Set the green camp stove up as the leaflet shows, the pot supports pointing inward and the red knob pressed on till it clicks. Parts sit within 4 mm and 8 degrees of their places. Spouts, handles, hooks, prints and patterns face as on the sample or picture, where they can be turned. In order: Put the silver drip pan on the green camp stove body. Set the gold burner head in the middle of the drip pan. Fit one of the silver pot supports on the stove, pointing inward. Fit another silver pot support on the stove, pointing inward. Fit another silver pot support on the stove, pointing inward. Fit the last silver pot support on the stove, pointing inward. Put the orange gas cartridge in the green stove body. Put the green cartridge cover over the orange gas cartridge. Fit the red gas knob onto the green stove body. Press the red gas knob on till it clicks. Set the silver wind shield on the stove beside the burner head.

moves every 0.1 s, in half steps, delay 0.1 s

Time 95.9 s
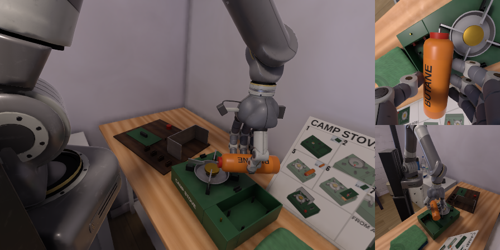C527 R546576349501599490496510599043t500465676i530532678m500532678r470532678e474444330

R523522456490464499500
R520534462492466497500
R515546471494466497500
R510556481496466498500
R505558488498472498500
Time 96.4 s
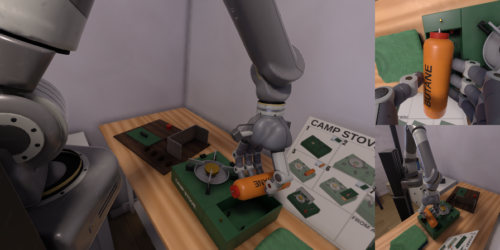C527 R552586338506599484463517591043t500465676i530532678m500532678r470532678e480447330

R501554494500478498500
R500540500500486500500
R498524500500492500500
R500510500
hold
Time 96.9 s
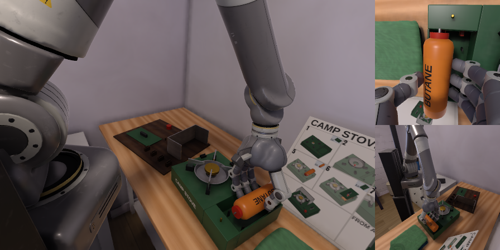C527 R552597337509598485449518584043t500465676i530532678m500532678r470532678e487451332

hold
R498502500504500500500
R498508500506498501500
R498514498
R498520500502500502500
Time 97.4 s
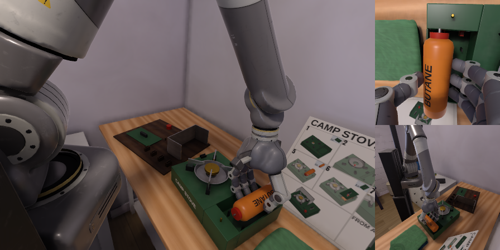C527 R552599337509599488449515584043t500465676i530532678m500532678r470532678e488451331

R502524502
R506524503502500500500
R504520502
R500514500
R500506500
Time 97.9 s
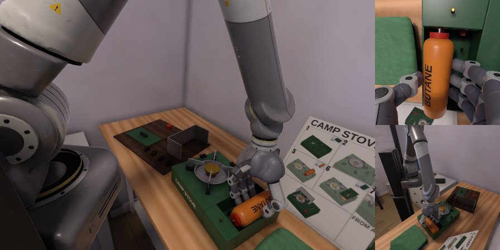C527 R553605338508599489449514585043t500465676i530532678m500532678r470532678e493455332

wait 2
Rt500514496i500493498m500493498r500492498
Rt500505499i500498499m500498499r500497499
Rt500499500i500501500m500501500r500501500
Rt500498500i500502500m500502500r500502500
Rt500498500r500502500
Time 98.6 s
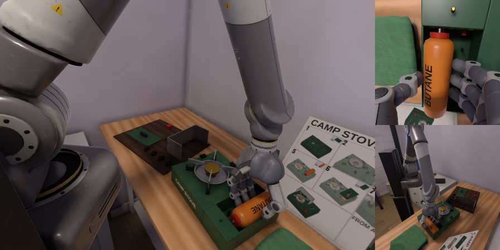C527 R553606338508599489449514585045t500464676i530533678m500533678r470533678e493455332

Rt500499500i500502500m500502500r500503500
Rm500502500
hold
Rt500498500i500503500m500503500r500502500
R500500500r500502500
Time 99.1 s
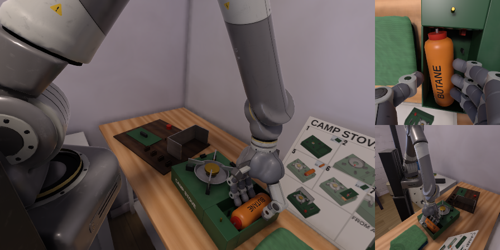C527 R552605338508599489448514585049t500463676i530535678m500536678r470536678e493455332

Rm500502500
hold
hold
hold
R498498502t500497500i500501500m500502500r500502500
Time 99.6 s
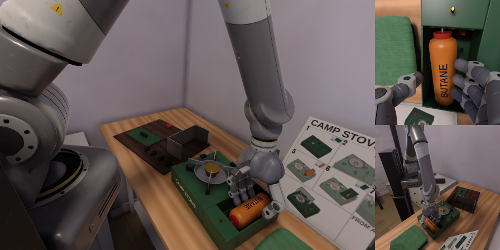C527 R552605338508599489449514585053t500461676i530538678m500538678r470538678e493455332

R498498502502500500500i500502500
R500498502504500502500m500501500r500501500
R500498500504500502500t500499500i500501500
R500498500504500502500t500497500i500502500m500502500r500502500
R500498500504500502500
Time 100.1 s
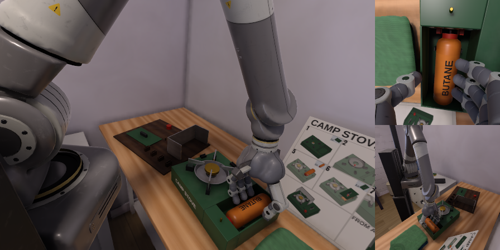C527 R552605338507599491448511585056t500459676i530539678m500539678r470539678e494455331

R500498502504500502500t500498500
R500500500504500502500
R500500500504500502500
hold
R500498500
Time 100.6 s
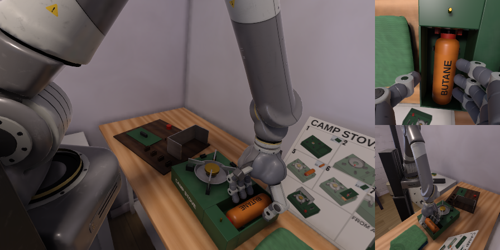C527 R552605338504600494448507585060t500457676i530541678m500541678r470541678e495455327

hold
hold
R500488500
R500470500
R496446504
R489426509500504500500
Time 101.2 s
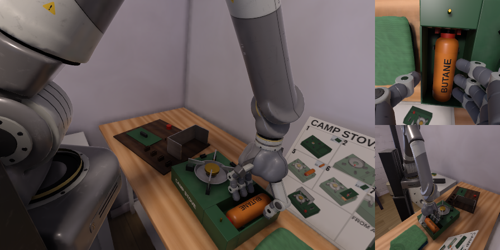C527 R552602338505600494448507585060t500457676i530541678m500541678r470541678e493453326

R473422529502510500500
R455434550502516502500t500504500i500496500m500495500r500495500
R441462566500520502500t500512500i500488500m500488500r500487500
R434488575500524502500i500488500m500488500
R429504579502524502500t500512500i500488500m500487500r500487500
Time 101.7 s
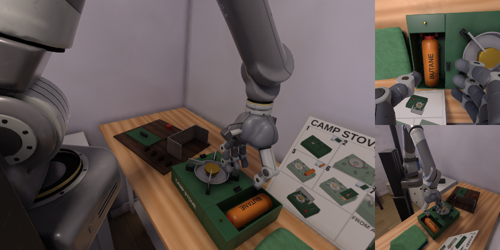C527 R543584348504600495458506591053t500460676i530537678m500537678r470537679e477444326

R429510581502524502500t500505500i500495500m500494500r500494500
R427510579502524502500t500505500i500495500m500495500r500495500
R427510579504526500500t500501500i500499500m500499500r500499500
R427510579504526500500t500504499i500498499m500497499r500497499
R427510579504524502500t500503500i500498500m500499500r500499500
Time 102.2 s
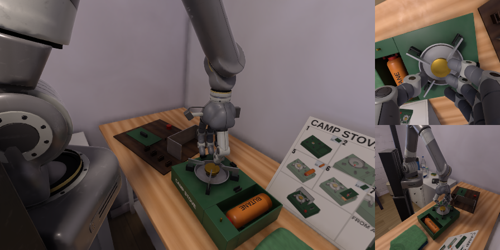C527 R523586370502600496481505598030t500471676i530526678m500525678r470525678e469443333

R429510579504524502500t500504499m500497499r500497499
R429510579502524500500t500508498i500496499m500495499r500495499
R427510579502524500500t500501500i500499500m500499500r500499500
R427512579504526500500t500499501m500501501r500502501
R429510579504526500500r500503501
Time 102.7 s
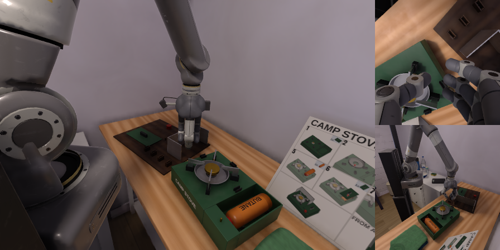C527 R503589392501600497504503600020t500477674i530522677m500521677r470521677e464445343

R429510579504524500500r500502500
R427510579504524500500m500501500
R427510579504524500500
R429510579504526500500
R430510577502526500500
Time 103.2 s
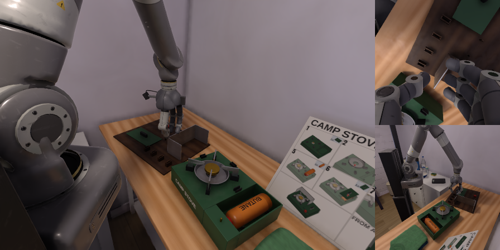C527 R483592414501600500528500596025t500475676i530523678m500523678r470523678e457449354

R430510577502524500500
R427510579504524500500
R427510579504524500500
R430514577504524498500
R434528573504522498500
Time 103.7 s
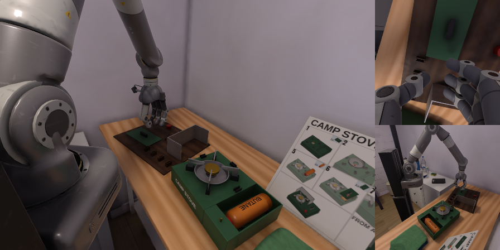C527 R463595436501600501551499586025t500475676i530523678m500523678r470523678e447456367

R441540564502520500500
R461548544502514500500
R479550526502508500500
R491540511
R498526502
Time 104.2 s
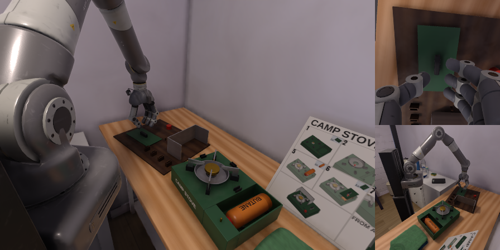C527 R449606451502600502564497577025t500475676i530523678m500523678r470523678e439467380

R500510500
R500502500502500500500
hold
hold
R502508498
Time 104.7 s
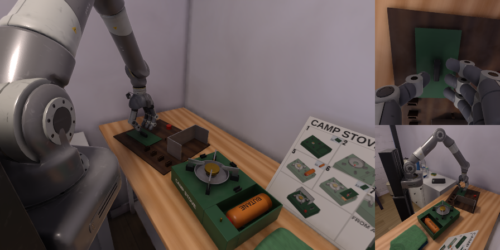C527 R449610451502600502564497577025t500475676i530523678m500523678r470523678e439469382

R502520498
R502530500
R502534500500500498500
R502528500
R500518500
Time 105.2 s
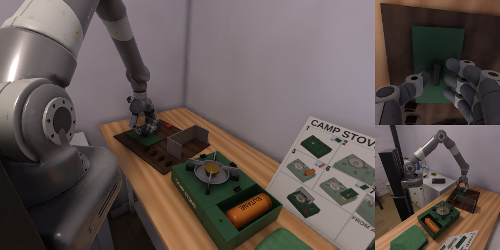C527 R449615451503600502564497577025t500475676i530523678m500523678r470523678e439472385

R500508500
hold
Rt500504500i500496500m500495500r500496500
Rt500505500r500495500
Ri500496500m500495500
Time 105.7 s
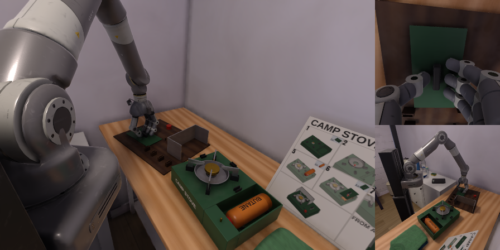C527 R449618451503600503564496577024t500475676i530523678m500523678r470523678e438474386

Rt500505500i500496500m500494500r500495500
Rt500505500i500496500m500495500r500495500
Rt500505500i500496500m500495500r500495500
Rt500502500i500495500m500499500r500496500
Rt500502499i500499500m500497499r500499500
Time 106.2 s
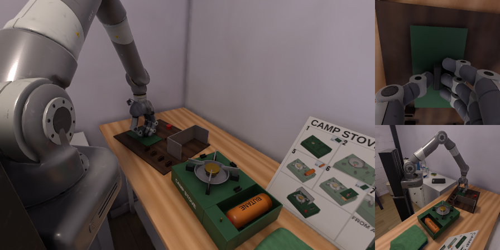C527 R449618451503600503564496577010t500481676i530516678m500515679r470515678e438474386

Rt500508497i500498499m500494498r500498499
Rt500513495i500496498m500492497r500495498
Rt500514494i500495497m500491496r500495497
Rt500514494i500494498m500490496r500494498
hold
Rm500489496
hold
R500498500
R500492500
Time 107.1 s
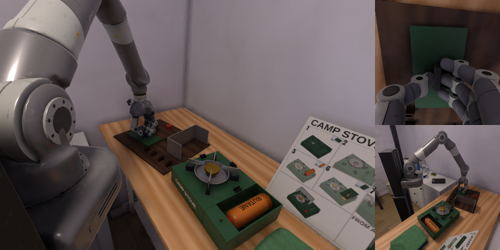C527 R449618451503600503564496577007t500484675i530514677m500515678r470512677e438474386

R500482500
R500472500
R500468498
R500474498
R500482500
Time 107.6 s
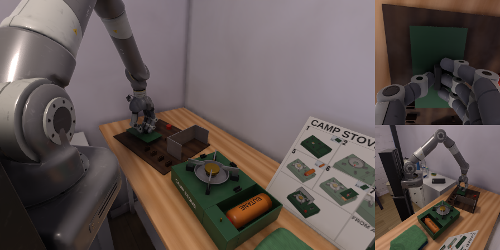C527 R449612451503600503564496577007t500484675i530514677m500515678r470512677e438471383

R500492500
hold
hold
R500486500
R500468498e510482485
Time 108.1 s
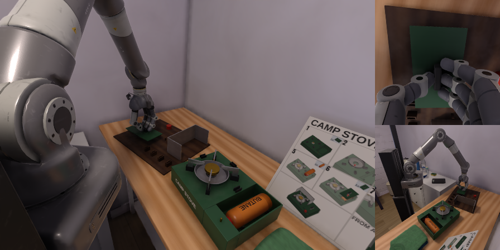C527 R449610451503600503564496577007t500484675i530514677m500515678r470512677e438469382

R502442496e509468471
R509424489500498500500
R523418474500490500500
R541424454500486500500
R559446436500480502500
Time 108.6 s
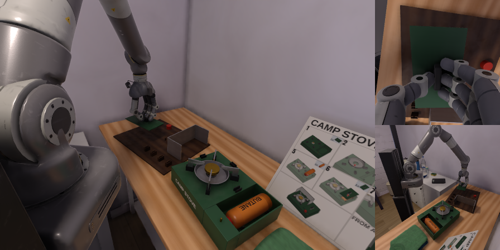C527 R453593447503600503560496580007t500484675i530514677m500515678r470512677e440460373

R568472427498476502500
R572488423498476500500
R573492421498476500500
R573494419498474500500
R571494419498474500500
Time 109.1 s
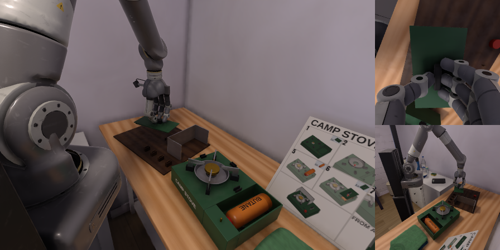C527 R472586426502600504541496591007t500484675i530514677m500515678r470512677e450449357

R571494421500476500500
R573494421500476500500
R573494421498476500500
R571494421498476500500
R571494421498474500500
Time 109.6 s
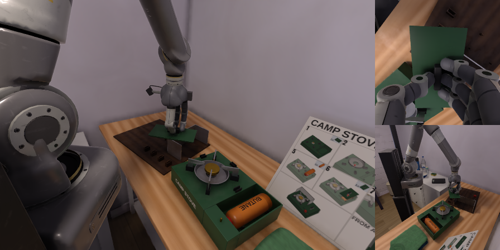C527 R492585404500600504518496598007t500484675i530514677m500515678r470512677e458444344

R573494421498474500500
R573494421498476500500
R573494421498476498500
R571494419500474498500
R571494421500474500500
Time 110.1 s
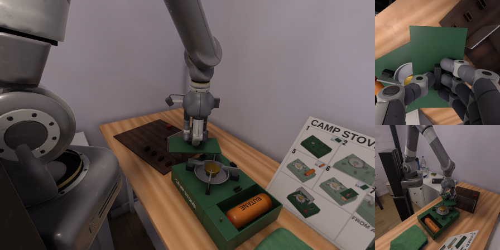C527 R512583382500600504494496600007t500484675i530514677m500515678r470512677e463442334

R573494421498476500500
R573494421498476500500
R571494421498474500500
R573496419498474498500
R573500421500474498500
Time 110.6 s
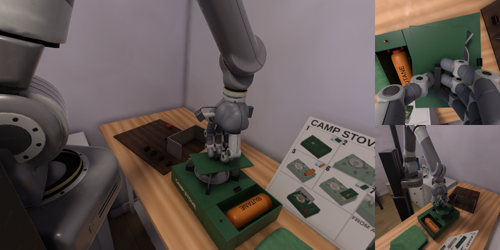C527 R532582360499600503470496595007t500484675i530514677m500515678r470512677e470442327

R570506423500476500500
R561528432498478500500
R550550445498482498500
R532560465500490498500
R516558484500494498500
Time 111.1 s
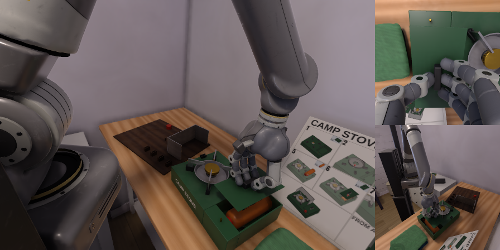C527 R549590342498600503452496587007t500484675i530514677m500515678r470512677e484447323

R505542494
R500524500
R498510500
hold
hold
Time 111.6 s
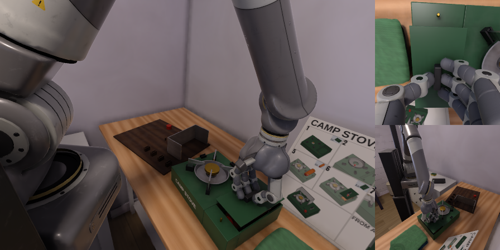C527 R550598340499600503450497586007t500484675i530514677m500515678r470512677e491452324

hold
R500504500500502500500
R500510500502502500500
R500516500
R500518500
R500516500
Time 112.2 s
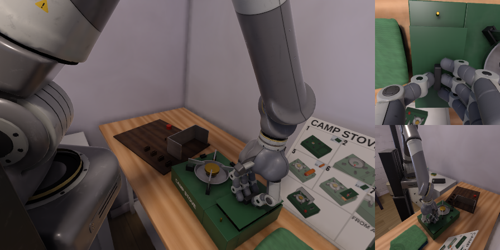C527 R550601341499600504451496587007t500484675i530514677m500515678r470512677e493453324

R500512500
hold
hold
hold
R500500500t500510496i500496499m500491497r500497499
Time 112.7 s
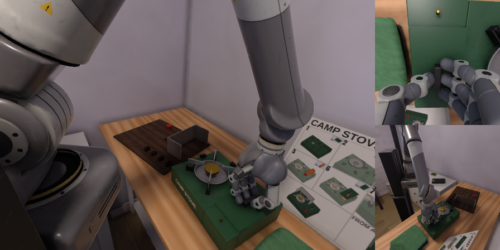C527 R550603341499600504451496587007t500484675i530514677m500515678r470512677e495454324

Rt500503499i500499500m500497499r500499500
Rt500499500i500501500m500501500r500501500
Rt500498500i500502500m500502500r500502500
Rt500497500i500504500m500503500r500504500
Rt500496500i500505500m500504500r500505500
Rt500494500i500505500m500505500r500507500
Rt500493500i500504500
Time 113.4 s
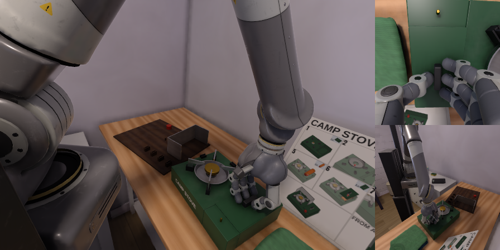C527 R550603341499600504451496587014t500480676i530517678m500518679r470516678e495454324

Rt500494500
Rt500495500
Ri500501500
hold
hold
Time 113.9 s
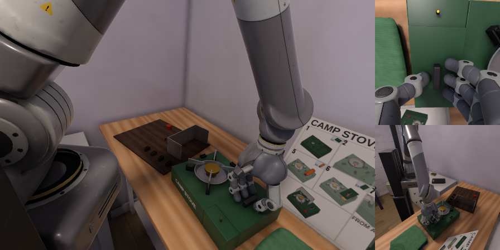C527 R550603341499600504451496587025t500473676i530521678m500522679r470521678e495454324

R500486500
R500470500t500500501
R498444504t500503500
R493426511t500497500i500506500m500506499r500507500
R480422536t500493500i500511501m500510500r500511501
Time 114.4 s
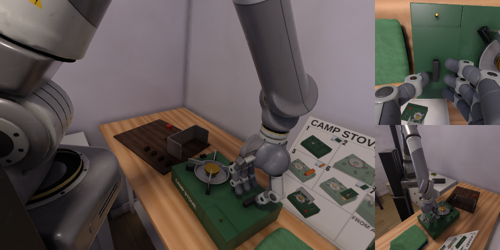C527 R550594341499600504451496587025t500473676i530522678m500522679r470522678e490451323

R467434563500498502500m500509500
R459464584i500506500m500506500r500506500
R454492594500498502500
R452508597500498502500
R450512597
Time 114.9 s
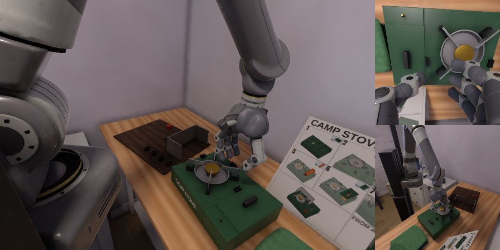C527 R540583361498600504449496586042t500466676i530532678m500532678r470532678e478445326

R450512595500498500500
R452512595502496500500
R452512597
R450512597502498500500
R450512595500498500500
